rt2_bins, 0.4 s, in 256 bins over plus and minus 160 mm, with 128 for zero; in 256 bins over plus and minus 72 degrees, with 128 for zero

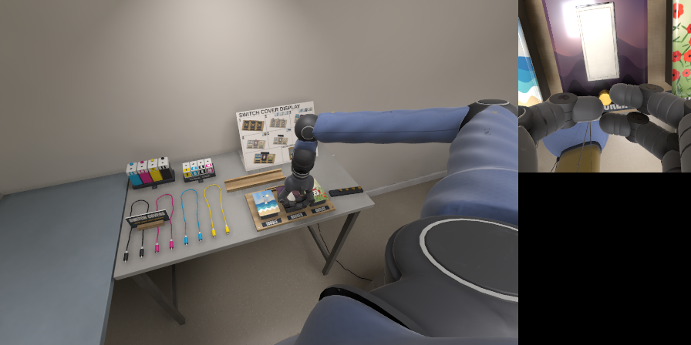R 530 -479 920, 0 1 -100, -43 -90 -1, 0, tips 0 -13 158, 15 14 160, -15 6 157. Base. Head -32 43. Camera 125 -53 1644, 62 -38 -69, -53 -85 0

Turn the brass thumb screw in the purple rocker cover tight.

0 132 131 128 128 128 58 255 128 128 128 128 128 127 128 128 128 128 128 128 128 128
